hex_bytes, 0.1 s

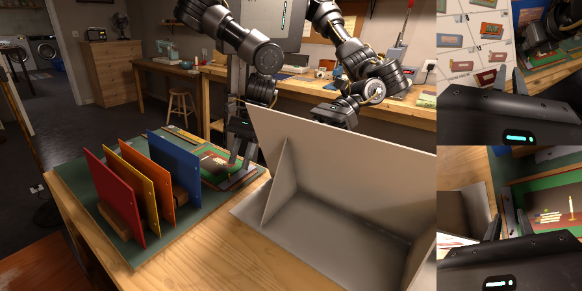R 58 351 541, -27 87 -41, -75 8 66, 34. L 226 278 542, -80 48 -35, -32 15 94, 15. Base. Camera 413, 0 48 88, 100 0 0

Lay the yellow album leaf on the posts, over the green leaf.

89787479E87882477AB16800800800800800800DD7800800800
